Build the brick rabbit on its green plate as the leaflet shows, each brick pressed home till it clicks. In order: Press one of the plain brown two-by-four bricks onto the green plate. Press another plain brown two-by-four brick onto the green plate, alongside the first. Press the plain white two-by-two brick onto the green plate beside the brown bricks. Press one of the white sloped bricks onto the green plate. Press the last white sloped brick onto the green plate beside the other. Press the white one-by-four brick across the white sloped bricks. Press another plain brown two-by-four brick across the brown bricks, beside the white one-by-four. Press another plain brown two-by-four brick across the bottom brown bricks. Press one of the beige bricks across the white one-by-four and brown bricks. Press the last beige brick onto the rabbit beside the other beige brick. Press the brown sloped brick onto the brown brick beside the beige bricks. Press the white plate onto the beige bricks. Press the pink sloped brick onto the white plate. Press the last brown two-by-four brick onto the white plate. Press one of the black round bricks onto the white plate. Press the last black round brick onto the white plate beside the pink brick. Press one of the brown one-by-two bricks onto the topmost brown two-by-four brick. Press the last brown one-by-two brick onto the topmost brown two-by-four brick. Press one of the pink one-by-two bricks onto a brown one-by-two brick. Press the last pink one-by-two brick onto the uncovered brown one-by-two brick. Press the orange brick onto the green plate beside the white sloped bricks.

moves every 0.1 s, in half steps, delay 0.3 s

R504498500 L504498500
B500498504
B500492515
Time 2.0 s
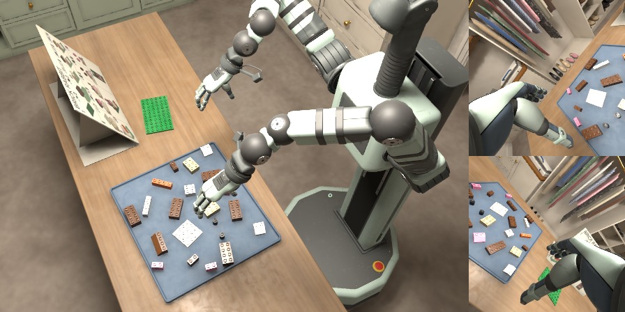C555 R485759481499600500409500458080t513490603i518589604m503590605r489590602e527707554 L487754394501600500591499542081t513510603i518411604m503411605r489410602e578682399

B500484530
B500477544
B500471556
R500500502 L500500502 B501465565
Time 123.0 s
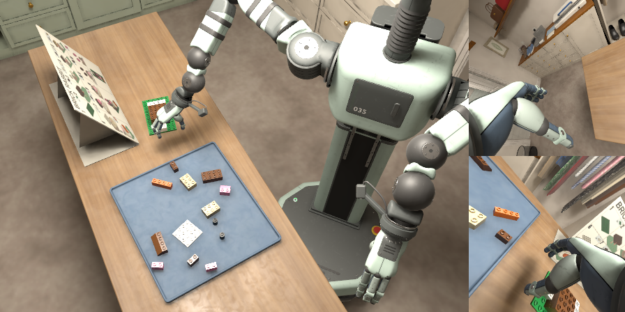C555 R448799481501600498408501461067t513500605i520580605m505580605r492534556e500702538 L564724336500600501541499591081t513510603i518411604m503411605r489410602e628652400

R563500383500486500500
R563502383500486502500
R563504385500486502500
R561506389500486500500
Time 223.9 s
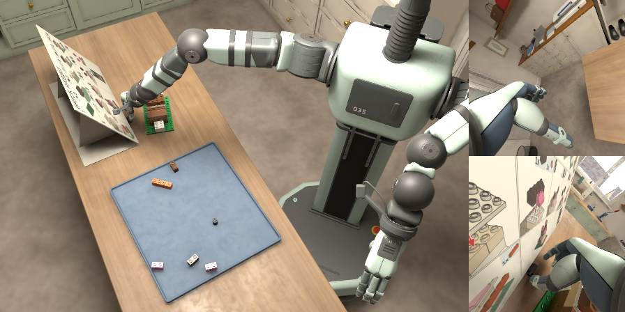C555 R406810511487599492452501588024t513514605i513565605m506536563r492534556e473711487 L564724336500600501541499591081t513510603i518411604m503411605r489410602e629652400

R502508498
R502508500
R502508500
R502508500
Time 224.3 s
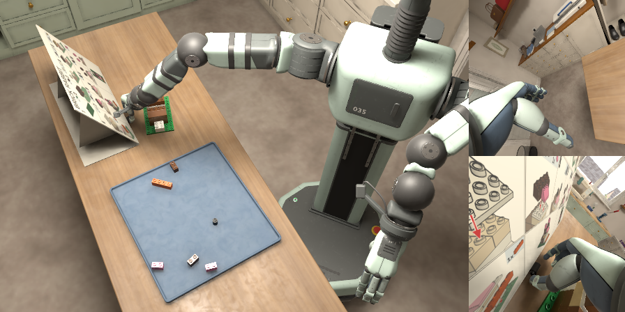C555 R406812511486599493452499588024t513514605i513565605m506536563r492534556e473713486 L564724336500600501541499591081t513510603i518411604m503411605r489410602e629652400

R502508500
R502506500
R502504500
R502502502
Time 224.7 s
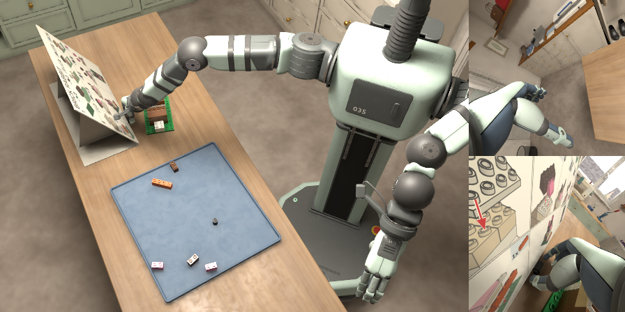C555 R406814511486599493452500588024t513514605i513565605m506536563r492534556e473716485 L564724336500600501541499591081t513510603i518411604m503411605r489410602e629652400

hold
hold
Rt500501500
Rt500504500i500496500
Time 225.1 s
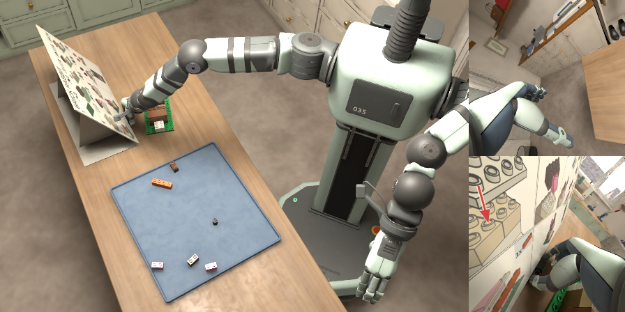C555 R406816511486599493452500588024t513514605i513565605m506536563r492534556e473718485 L564724336500600501541499591081t513510603i518411604m503411605r489410602e629652400

Rt500505500i500495500
Rt500505500
Rt500505500i500495500
Rt500504500i500495500
Rt500504500i500495500
Rt500505500i500495500
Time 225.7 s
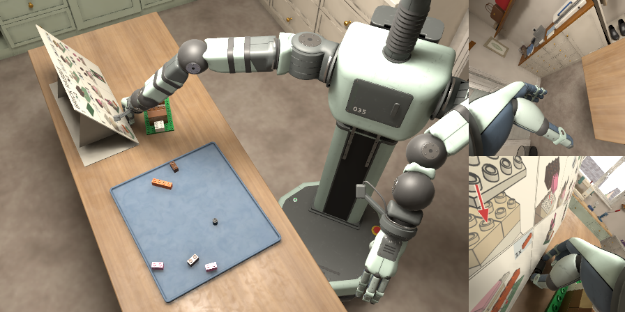C555 R405816511486599493452500588018t513518605i513560605m506536563r492534556e473718485 L564724336500600501541499591081t513510603i518411604m503411605r489410602e629652400

Ri500495500
Rt500502499i500497499
Rt500507498i501492498m500500498r500500498
Rt501513496i502488496m500500497
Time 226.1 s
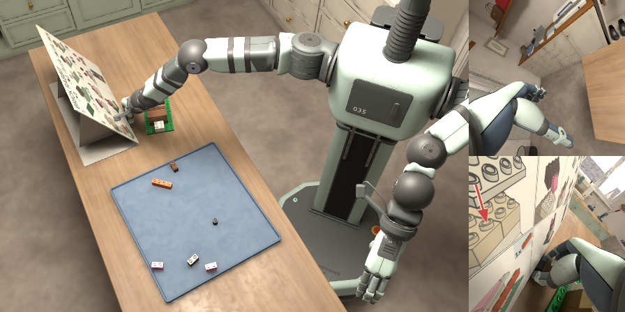C555 R405816511486599493452500588011t513522605i513556606m506536563r492534556e473718485 L564724336500600501541499591081t513510603i518411604m503411605r489410602e629652400

Rt501514496i502488496r500500497
Rt501515496i502487496m500500497
Rm500500497r500500498
Rr500500498
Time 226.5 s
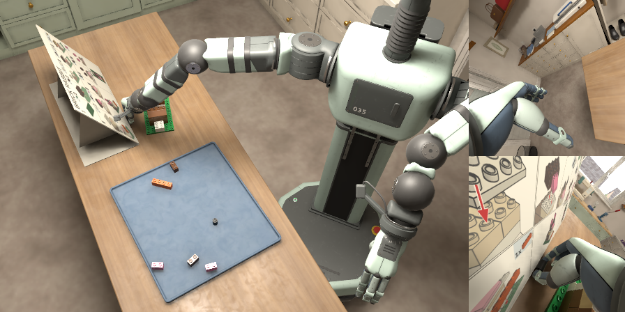C555 R405816511486599493452500588008t513524604i513553605m506536561r492534554e473718485 L564724336500600501541499591081t513510603i518411604m503411605r489410602e629652400

Rm500500497r500500498
hold
R504488500m500500497r500500498
R506474500
